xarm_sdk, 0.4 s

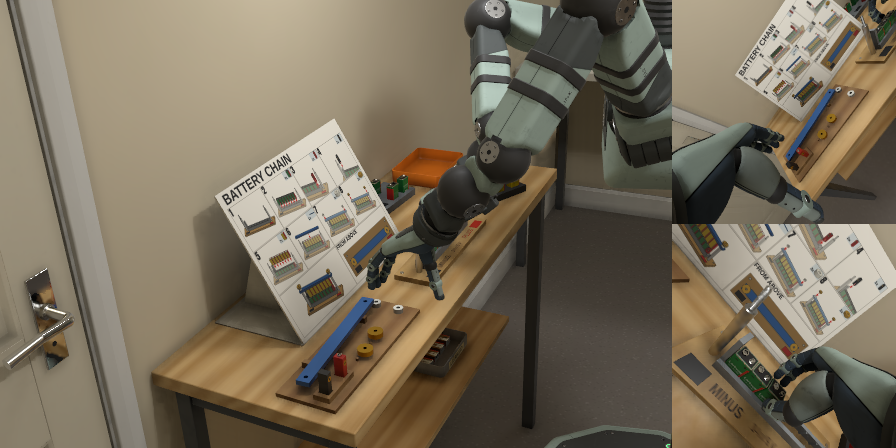R 442 -31 857, 2 0 -100, 97 -26 2, 26, tips 12 19 104, 20 58 105, 5 58 105, -9 35 49. L 411 419 995, 0 0 -100, -94 34 0, 81, tips 13 10 103, 18 -89 104, 3 -89 105, -11 -90 102. Base. Camera 204 1479 1623, 26 -86 -43, -97 -25 -7
right.set_servo_cartesian([441.7, -31.1, 857.2, 179.0, -0.4, 75.2])
right.set_gripper_position(276)
right.move_thumb(12.1, 19.2, 104.2)
right.move_index(20.1, 58.1, 105.5)
right.move_middle(5.1, 58.0, 105.2)
right.move_ring(-8.8, 35.3, 49.0)
left.set_servo_cartesian([411.1, 419.0, 994.6, 179.8, 0.1, -110.0])
left.set_gripper_position(850)
left.move_thumb(12.6, 10.3, 103.3)
left.move_index(17.7, -89.0, 104.3)
left.move_middle(3.4, -89.5, 105.3)
left.move_ring(-10.6, -90.1, 102.1)
base.move(0.0, 0.0, 0.0)

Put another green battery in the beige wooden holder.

right.set_servo_cartesian([472.8, -75.5, 890.4, 179.0, -0.4, 75.2])
right.set_gripper_position(303)
right.move_thumb(12.1, 18.7, 104.2)
right.move_index(20.1, 59.6, 105.5)
right.move_middle(5.1, 58.9, 105.2)
right.move_ring(-8.8, 34.3, 54.0)
left.set_servo_cartesian([410.7, 419.1, 994.8, 179.8, 0.1, -110.0])
